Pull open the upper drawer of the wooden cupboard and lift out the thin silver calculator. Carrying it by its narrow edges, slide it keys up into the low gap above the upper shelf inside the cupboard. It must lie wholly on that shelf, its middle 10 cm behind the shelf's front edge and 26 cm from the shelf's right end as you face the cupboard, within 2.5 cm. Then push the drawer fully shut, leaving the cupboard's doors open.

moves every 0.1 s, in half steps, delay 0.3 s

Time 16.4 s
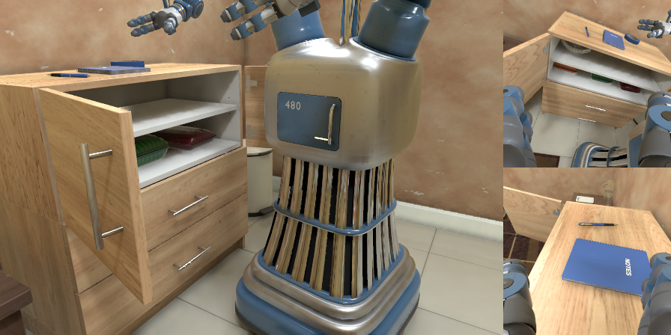C519 R422490562454536419413496548115t500428616i515570617m485570617e481409573 L503487422423532555543463582115t500572616i515429617m485429617e584408419

hold
R503502492504500500500t500505500i500494500m500494500
R508506479510500497500t500511500i500488500m500488500
R516512460515500494500t500511500i500489500m500489500
R521518441523500491500t500510499i500490499m500490499
R526524425529500491500t500510499i500490499m500490499
R530528412535500490500t500511500i500489500m500489500
R534528408537502488500t500511500i500488500m500488500
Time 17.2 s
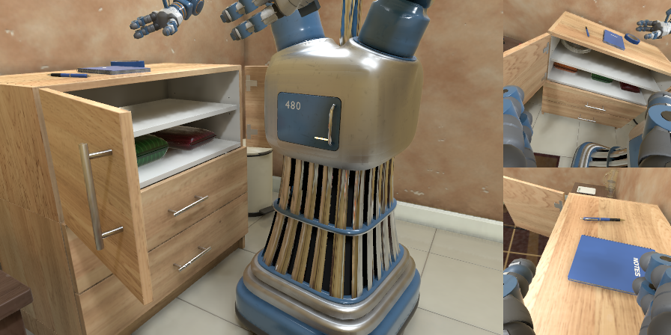C519 R425492555455545423413494548098t500438617i515559618m485559618e483405570 L503487422423532555543463582115t500572616i515429617m485429617e584408419

R536528407539502486500t500512500i500488500m500488500
R534530408539500486500t500502500i500498500m500498500
R532530410539500488500t500508499i500494499m500494499
R528524428531500490500t500504500i500497500m500497500
R519516456519500494500t500505499i500495499m500495499
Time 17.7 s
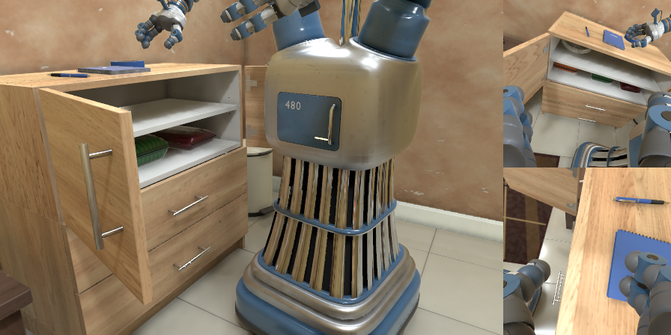C519 R433500530461573444412488546068t500454616i515544618m485544618e493394558 L503487422423532555543463582115t500572616i515429617m485429617e584408419

R511512473512502497500t500511498i500490499m500490499
R509510475510500497500t500501500i500499500m500499500
R509508475511500495500
R507508473512500497500t500496501
R505508473510500499500
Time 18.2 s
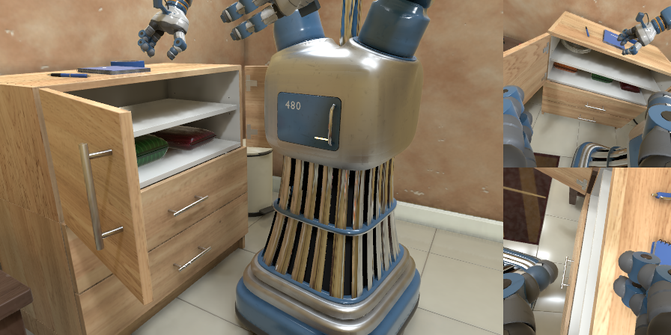C519 R439505515466586461411485543053t500462615i515538617m485538617e494393553 L503487422423532555543463582115t500572616i515429617m485429617e584408419

R514514466513500494500
R521524455521502492500t500499500e465512472
R522528445525502491500
R523536437529502493500
R528552432535504492500
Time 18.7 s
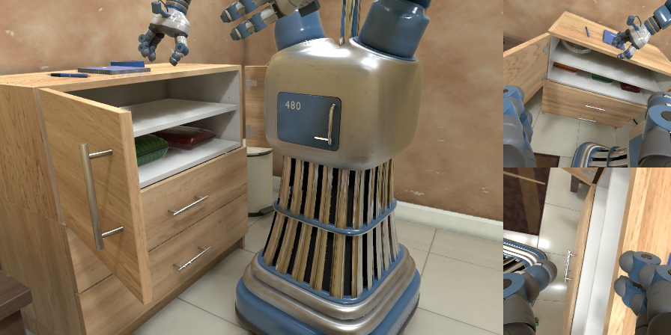C519 R442509506469591473411483542058t500459616i515540617m485540617e490394551 L503487422423532555543463582115t500572616i515429617m485429617e584408419

R530566432538506494500
R529578440538506496500
R525588459536508498500
R522594477532510500500
R517598492529510503500
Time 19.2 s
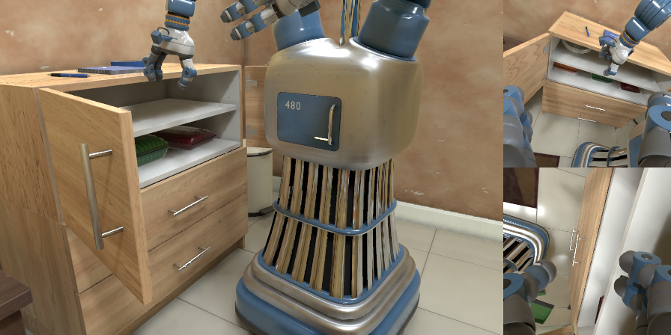C519 R449524488476597504411477539059t500458616i515540617m485540617e470405533 L503487422423532555543463582115t500572616i515429617m485429617e584408419

R515600506525508505500
R510600519519508508500
R507598529515510508500
R504594538513510511500
R503592542511508511500
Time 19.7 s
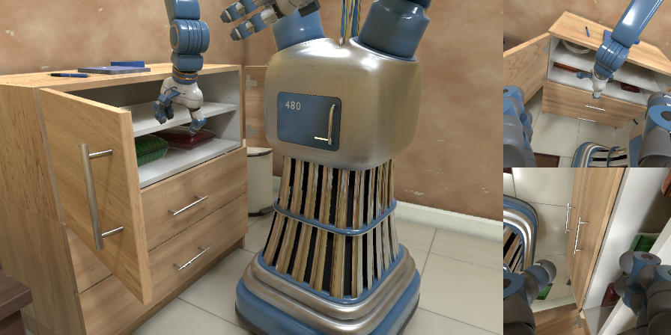C519 R454551484476591534415464538059t500458616i515540617m485540617e457431504 L503487422423532555543463582115t500572616i515429617m485429617e584408419

R501592544509508511500
R501592546509508511500
R501590546511508511500
R501590544511508511500e509602489
R501592544510508513500e510606501
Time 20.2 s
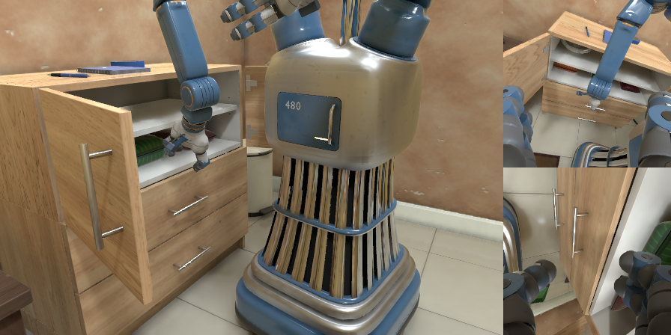C519 R455578495471584547423451540059t500458616i515540617m485540617e455457492 L503487422423532555543463582115t500572616i515429617m485429617e584408419

R501592544510508513500e517604504
R501586542509508511500
R500574536507506509500e520586516
R501558528505504506500e514566520
R502540520504504504500
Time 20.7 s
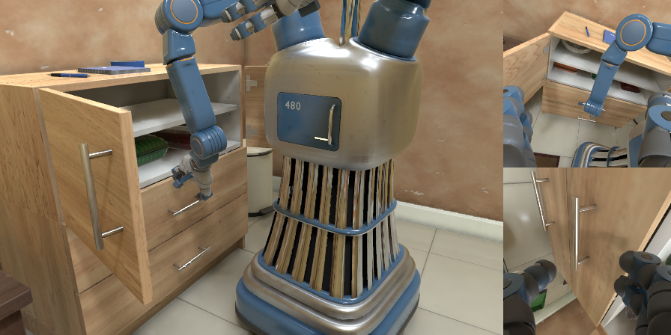C519 R455604508467574558433438540059t500458616i515540617m485540617e457486490 L503487422423532555543463582115t500572616i515429617m485429617e584408419

R501522512502502504500
hold
hold
hold
R498504502t500505500i500495500m500495500
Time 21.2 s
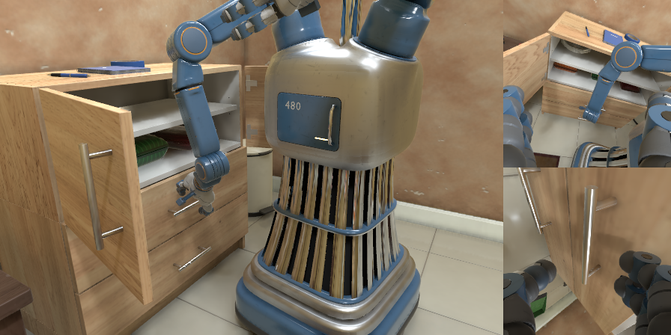C519 R455616514465570563437433540059t500458616i515540617m485540617e462503493 L503487422423532555543463582115t500572616i515429617m485429617e584408419

R495508509
R493512513t500505500
R492516515t500505500i500495500m500495500
R492518517t500505500i500495500m500495500
R492518517t500505500
R492518517t500505500i500495500m500495500
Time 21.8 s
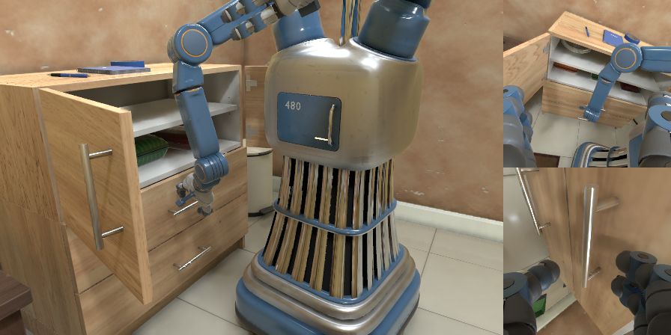C519 R454618515465570562437433540051t500462616i515536617m485536617e462504494 L503487422423532555543463582115t500572616i515429617m485429617e584408419

R492516515t500505500i500495500m500495500
R491514513t500505500
R493512511t500505500i500495500m500495500
R495510509t500505500i500495500m500495500
R495508509t500505500i500496500m500495500
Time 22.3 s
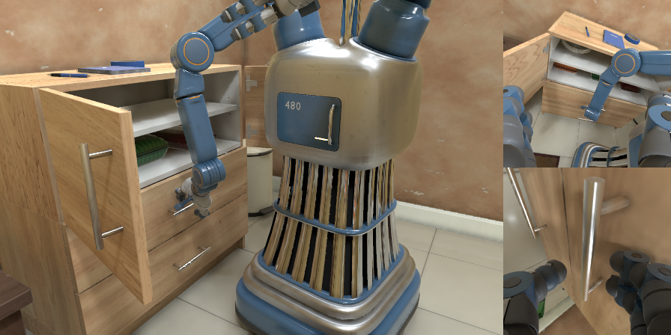C519 R452623520465570562437433540039t500469616i515530617m485530617e463509498 L503487422423532555543463582115t500572616i515429617m485429617e584408419

R495506509t500505500i500496501m500495500
R497506506t500505500i500497501m500495500
R497504506t500505500i500497501m500495500
Rt500505500i501496501m500495500
Rt500505500i501496501m500495500
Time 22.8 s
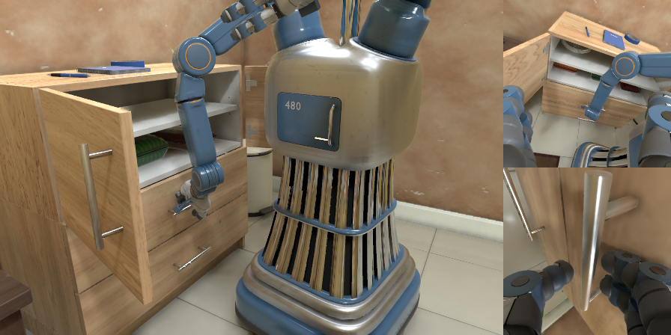C519 R451625522465570562437433540024t500476616i515522617m485524617e464511499 L503487422423532555543463582115t500572616i515429617m485429617e584408419

Rt500506500i501495500m500495500
R502500500t500506500i500493502m500495500
R506500495t500506499i500493502m500494501
R513500492500500498500t500506499i500492500m500493502
R521500488498500496500t500502500i500493499m500495502
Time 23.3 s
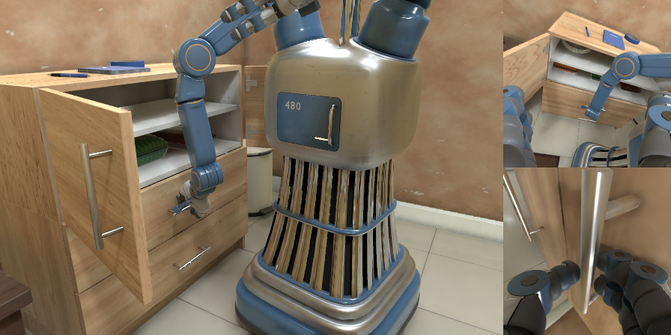C519 R450626523465570562437433540012t500483616i515516618m485518618e464512500 L503487422423532555543463582115t500572616i515429617m485429617e584408419

R530502482t500503498i500496498m500492495
R541502475498500496500t500508494i500489493m499485490
R549502470495500494500t500513490i500481488m499481486
R555502468495500493500t500515489i500482488m499481487
R558500463497500492500t500514490i500488492
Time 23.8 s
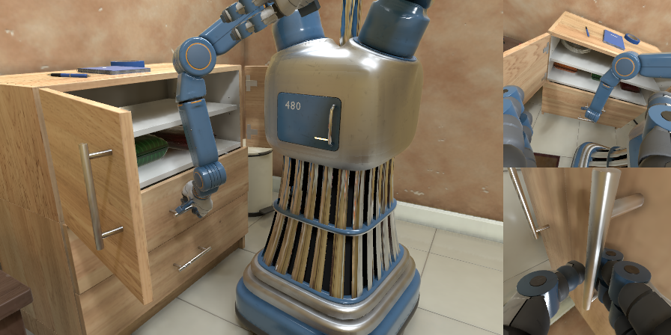C519 R453626521466571562437434540005t500488616i516514622m485517622e464511499 L503487422423532555543463582115t500572616i515429617m485429617e584408419

R564498458497502492500i500491495m500483489
R569498456495500493500
R571498454495500493500
R573498453495502491500
R571500454495500491500
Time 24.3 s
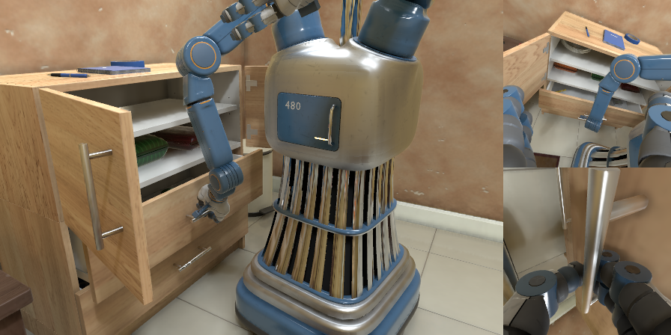C519 R468626512470575559433440543000t500489615i515507618m485514619e468511493 L503487422423532555543463582115t500572616i515429617m485429617e584408419

R568500458495500493500
R562498461495502494500
R552498466495500494500
R545500471497500494500
R535500476497500494500
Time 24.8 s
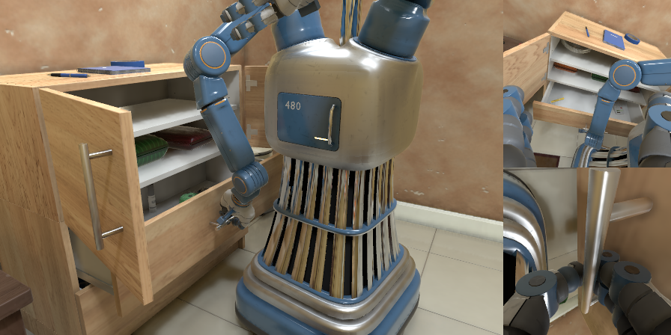C519 R487626500476580555428447545000t500489615i515507618m484514619e474512486 L503487422423532555543463582115t500572616i515429617m485429617e584408419

R530500480i500492495m500483488
R522500485498500498500
R517498490498502498500
R507498495
hold
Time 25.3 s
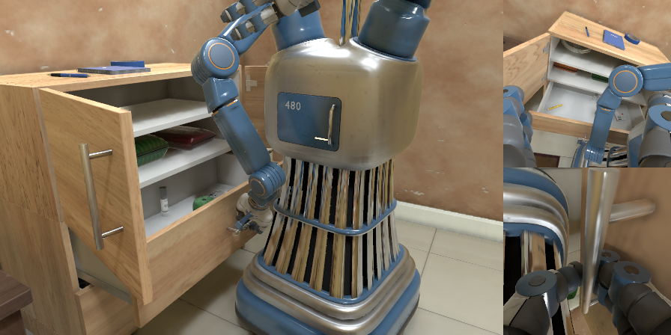C519 R499626492479582553426451546000t500489615i515507618m484514619e479514483 L503487422423532555543463582115t500572616i515429617m485429617e584408419

hold
Rt500507496i500497498m500491495
R502498498t500501500i500499500m500499500
R502496496t500499500i500502498m500501500
R504496496t500498500i500504499m500501499
R506498495t500498499i500502497m500501499
R505496493t500498499i500503498m500501498
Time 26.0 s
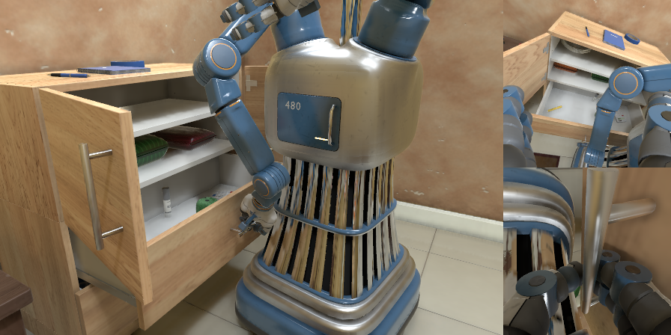C519 R501626491480583553426452547000t500488615i515508618m484515619e480514482 L503487422423532555543463582115t500572616i515429617m485429617e584408419

R507494491t500491500i500511500m500506498
R509490489t500486501i500516500m500514499
R512482483t500484501i499523498m501515498
R513474476498498498500t500483501i499525497m501518498
R513460472493496495500t500479500i500524498m500518499
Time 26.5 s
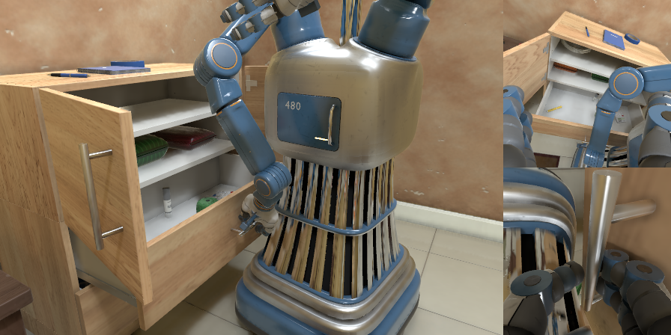C519 R502626489481583553426453547010t500484615i516515617m484520618e480514481 L503487422423532555543463582115t500572616i515429617m485429617e584408419

R507444473485494494500t500478500i500519501m500519500
R496436478477490489500t500478500i500517502m500519501e448430502
R486432487470486485500t500479499i500517501m500517500e434422518
R483430494466484484500t500479499i500518500m500517500e433418528
R481428496466482482500t500483499i500516500m500517499e432416540
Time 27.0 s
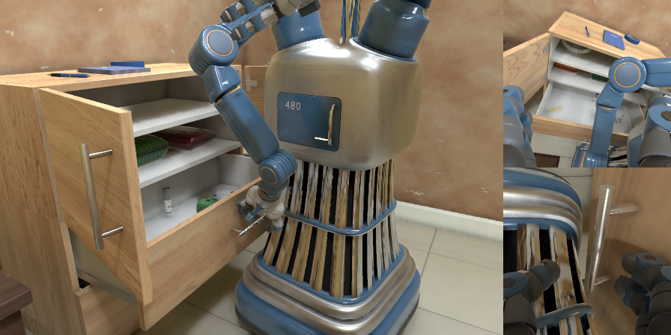C519 R505616483482586547423458548062t500458616i515544616m485542617e477505478 L503487422423532555543463582115t500572616i515429617m485429617e584408419

R475426497466482482500i500515499m500514499e432420556
R474430503468482482500i500511498m500511499
R470442522476476483500t500498500i500505499m500504500
R463460543488470487500i500501500
R457486567505468491500m500498500
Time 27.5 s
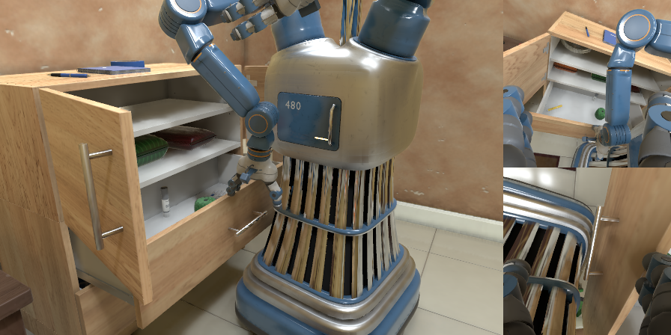C519 R501596480492599515411486543113t500431616i515566618m485566618e459483487 L503487422423532555544463582115t500572616i515429617m485429617e584408419

R455508586518466496500
R454520592524464499500i500499500
R454526592527466503500e512508479
R454528592527466503500e512518479
R454526592529466503500e519526470
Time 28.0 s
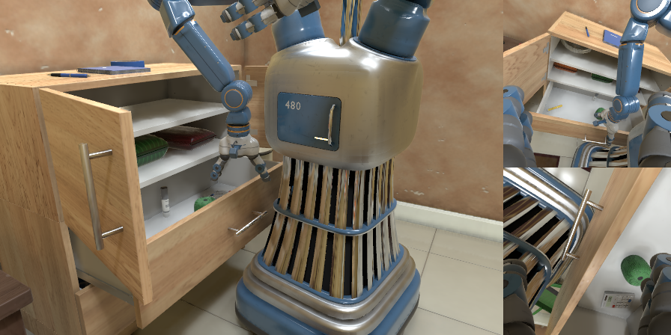C519 R491588495501600509401500517115t500429616i515571617m485569618e450468498 L503487422423532555544463582115t500572616i515429617m485429617e584408419

R456526594529466505500e517532472
R458528591527466503500
R464530591523464503500
R470532588519462504500
R479534583514460502500
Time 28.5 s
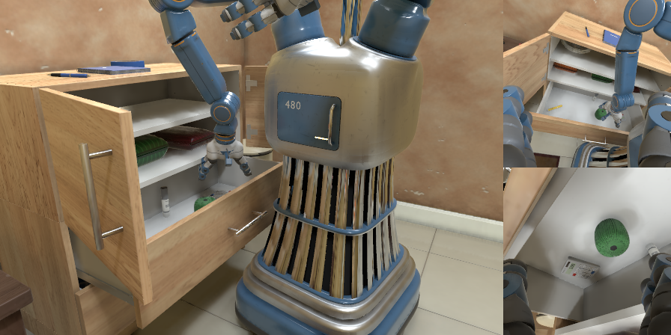C519 R478596521492594534402497483115t500429616i515570617m485569617e454474492 L503487422423532555544463582115t500572616i515429617m485429617e584408419

R487534578508458501500
R496536571502456498500
R505538564498458496500
R513536557494458497500
R514536553489458495500
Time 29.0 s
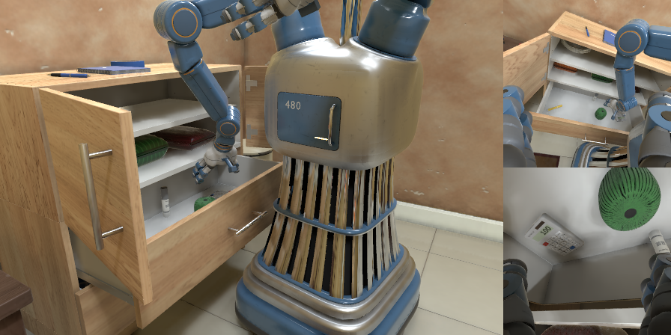C519 R470605545475587542415501447115t500429616i515570617m485569617e456491495 L503487422423532555543463582115t500572616i515429617m485429617e584408419

R516536553489458495500
R518536552489458495500e513560563
R518536552489460493500e507548582
R516538551491462493500e503536594
R511544547493468495500e505530596
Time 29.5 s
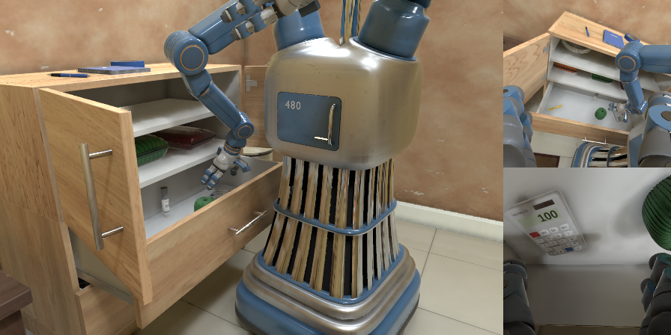C519 R473616561465591523444499417115t500429616i515570617m485569617e458509509 L503487422423532555543463582115t500572616i515429617m485429617e584408419

R507548540494476497500e510526591
R501542528496488498500e510516573
R500532518500496500500e508508553
R498500500
R498502500
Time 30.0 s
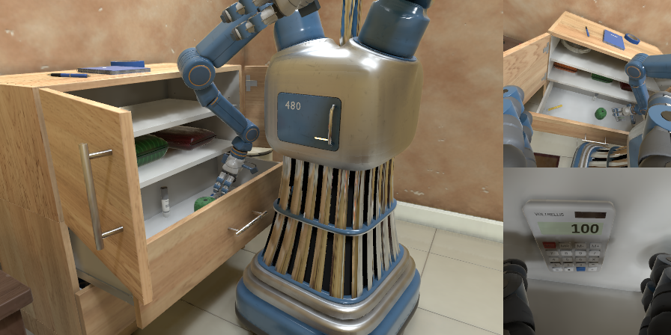C519 R477628574465594504474494404115t500429616i515570617m485569617e460520533 L503487422423532555543463582115t500572616i515429617m485429617e584408419

hold
hold
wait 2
Re509510477
Re521522453
Re528528446
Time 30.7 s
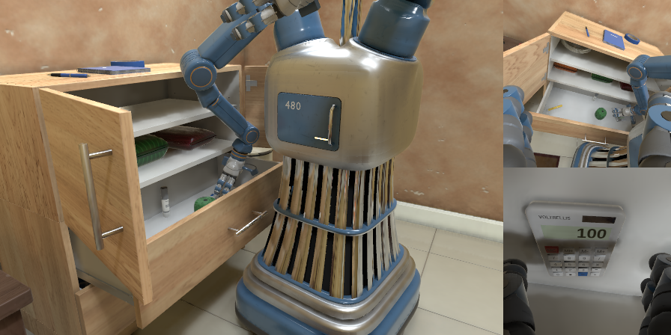C519 R477629575465594503475494403115t500429616i515570617m485569617e461521535 L503487422423532555543463582115t500572616i515429617m485429617e584408419

Re531526450
hold
hold
Re504504496
hold
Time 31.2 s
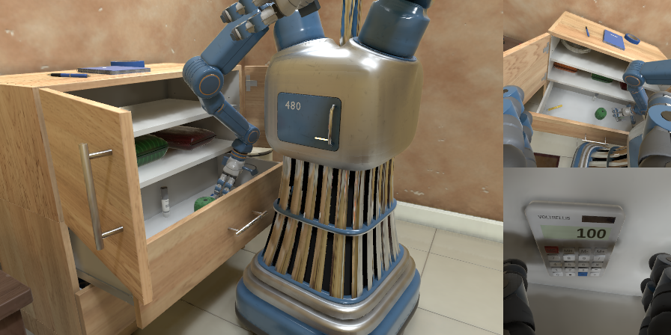C519 R477629575465594503475494403115t500429616i515570617m485569617e466526524 L503487422423532555543463582115t500572616i515429617m485429617e584408419

hold
R500500500
R500504502500500498500
R500508504e494496519
R498510504500500498500e491494525
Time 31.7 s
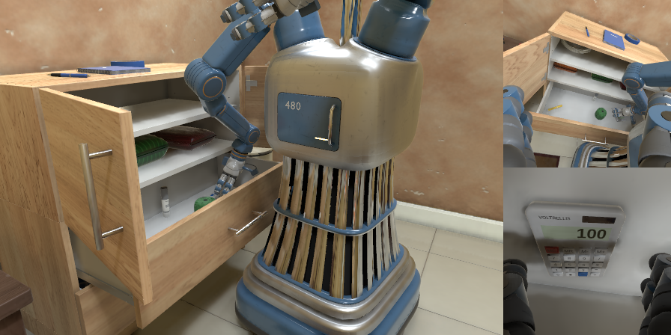C519 R477629575465594503475494403115t500429616i515570617m485569617e467527523 L503487422423532555543463582115t500572616i515429617m485429617e584408419

R498510504498498496500e493496523
R500510504e492496521
R501508506500498498500e492496521
R498510504500498498500e494496519
R500510504500500496500e496496521
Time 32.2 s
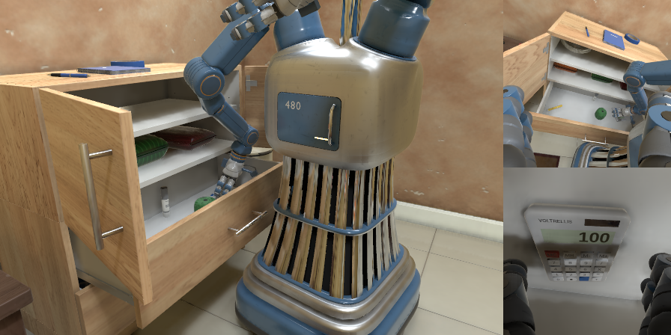C519 R477631576467594502476494403115t500429616i515570617m485569617e466526527 L503487422423532555544463582115t500572616i515429617m485429617e584408419

R500510504500500496500e496494521
R498508504e496496521
R500508504500498498500e496498521
R500510504500498496500e496498521
R500510504e498498520
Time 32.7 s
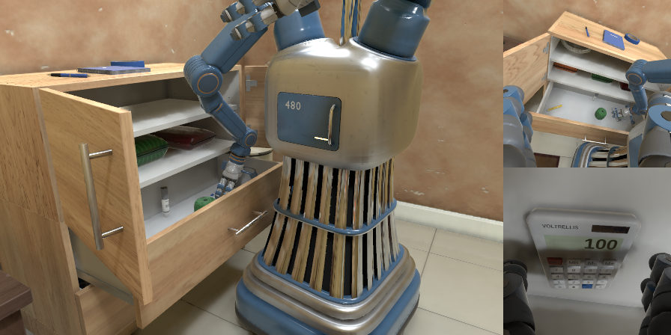C519 R477634577470595502476494403115t500429616i515570617m485569617e465525533 L503487422423532555544463582115t500572616i515429617m485429617e584408419

R498510504500500498500e498498520
R498510502e500498518
R500510500e500498518
R502510500e502500518
R500510504e502500520
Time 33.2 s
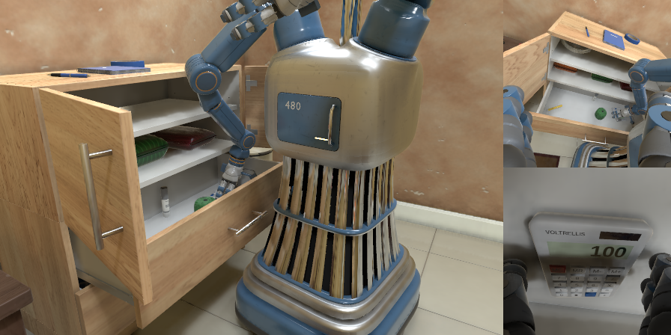C519 R476637578472596501477495403115t500429616i515570617m485569617e464524539 L503487422423532555543463582115t500572616i515429617m485429617e584408419

R498512504e502500522
R500504502498500500500t500502501e500500500
Ri501500500
R498504502498500500500t500503502
hold
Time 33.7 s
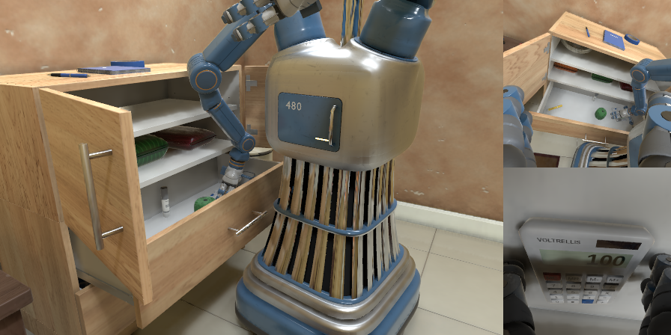C519 R477639577472596502478496402115t500427615i514570617m485569617e464524542 L504487421423532555544463582115t500572616i515429617m485429617e584408419

Rt500504502i502500500
R498502500500500500500
Re503504492
R498504498e507508487
Re508510485
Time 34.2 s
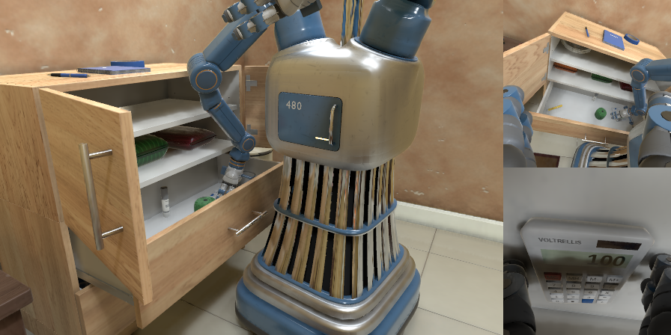C519 R477639577472596503479496402115t500428616i515570617m485569617e464524541 L504487422423532555544463582115t500572616i515429617m485429617e584408419

Ri500499501
hold
hold
Rt500503501
R500500500500500500500
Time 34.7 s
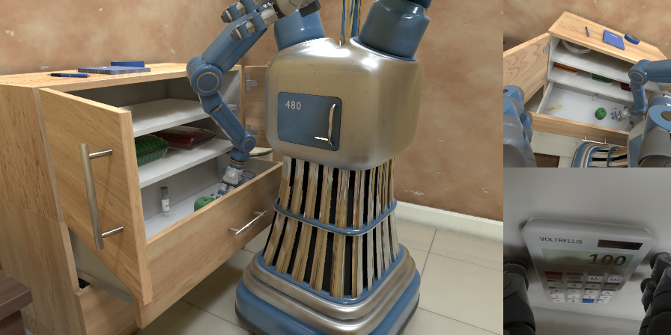C519 R477639577472596503479497402115t500429616i516570617m485569617e465525538 L503487422423532555544463582115t500572616i515429617m485429617e584408419

Ri500499500e505506487
Re514516468
Re523522457
Rt500501501e522520463
Ri500498501
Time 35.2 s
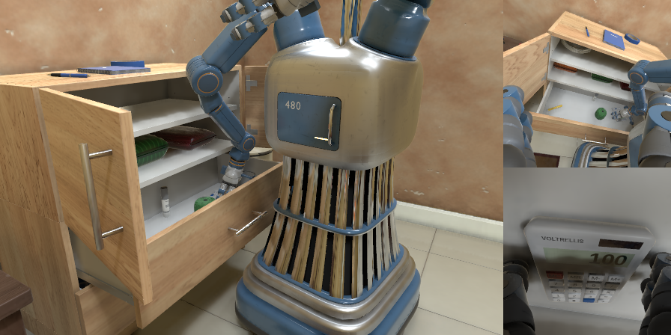C519 R477638577472596503479497402115t500430616i516570617m485569617e465525537 L503487422423532555543463582115t500572616i515429617m485429617e584408419

hold
Rt500501500
hold
hold
R500502504t500503500i500496500m500496500
R501500506t500509500i500491500m500490500e497498512
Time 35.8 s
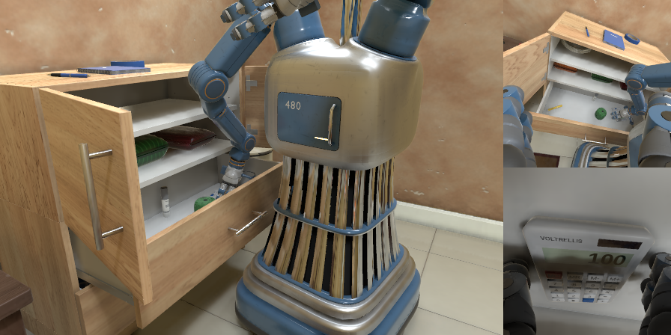C519 R477638577472596503479497402115t500430617i515569618m485569617e469529530 L503487422423532555543463582115t500572616i515429617m485429617e584408419

Rt500512500i500488500m500488500e495496513
Rt500511500i500488500m500488500
Rt500511500i500487501m500489500
Rt500512500i500487501m500488500
Rt500512500i501486501m500488500
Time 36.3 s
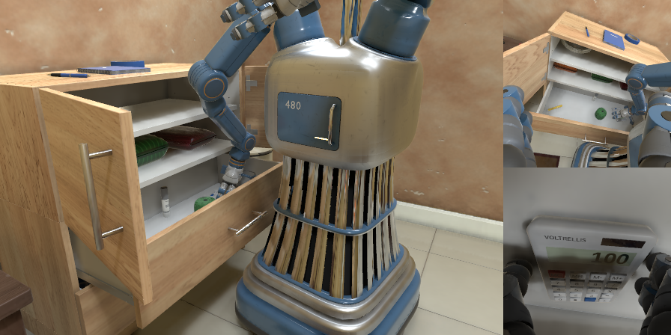C519 R477638578472596503479497402105t500436616i515565617m485561618e468528531 L503487422423532555544463582115t500572616i515429617m485429617e584408419

Rt500499500i501487501m500501500
Rt500498500i501487500
Rt500506501i501496501m500496500
Rt500514500i501493501m500491500
R502504502t500520499i501488501m500487499
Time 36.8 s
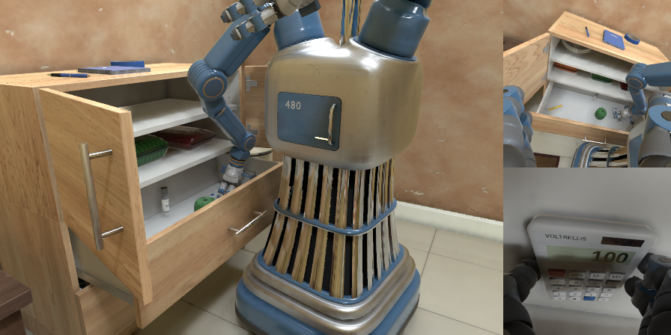C519 R477638578472596502479496402088t500444616i514557617m484552618e468528531 L503487422423532555544463582115t500572616i515429617m485429617e584408419

R509494491506502503500i501486501e495496493
R516480480511504509500i501485501m501486500e486486485
R518458466513508511500i500484501m501488500e475472475
R515444452511512507500i498482501m501491500
R507432439508514503500
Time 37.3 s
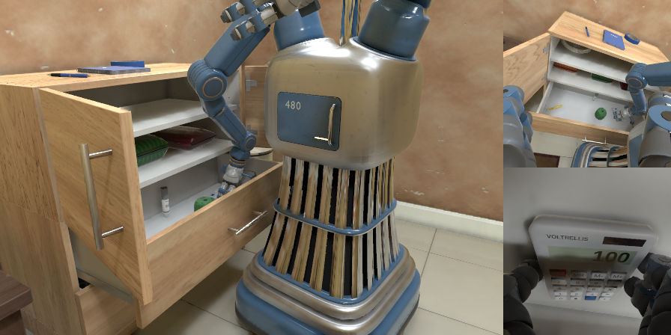C519 R478637577471596504478498402084t500447616i515557617m484550617e467527531 L503487422423532555543463582115t500572616i515429617m485429617e584408419

R502424429506518501500
R500422426504520502500i496483500
R496422428502522500500
R488422429502528498500
R480424430500534498500
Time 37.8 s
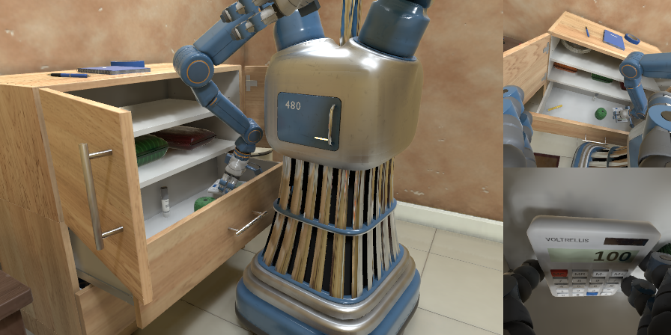C519 R481621562467593517466506406082t500448616i517557617m485547618e459515517 L503487422423532555543463582115t500572616i515429617m485429617e584408419

R475430436498540498500
R472436445498542498500
R468436447496542498500e485392494
R466434448496544498500e490388497
R466426450496542498500i495483500m502491499
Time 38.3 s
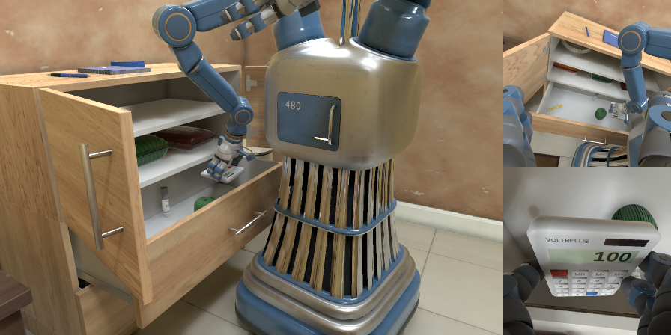C519 R477600543475593527440507420082t500448616i516557617m485547618e451488503 L503487422423532555543463582115t500572616i515429617m485429617e584408419

R466416450496538498500
R468408453496534500500
R471406457498530500500
R474404463498524500500
R474402467496518502500
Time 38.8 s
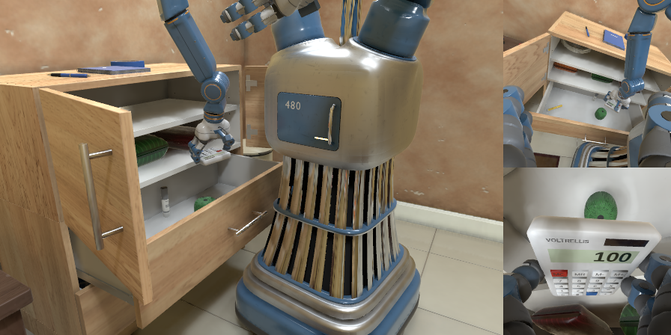C519 R467579528489594531413506450082t500448616i516557617m484547618e451455500 L503487422423532555543463582115t500572616i515429617m485429617e584408419

R479402472498514502500
R479400472498510504500
R478396470498508504500
R479394474498508504500i494483500m503492499
R479394476498506504500
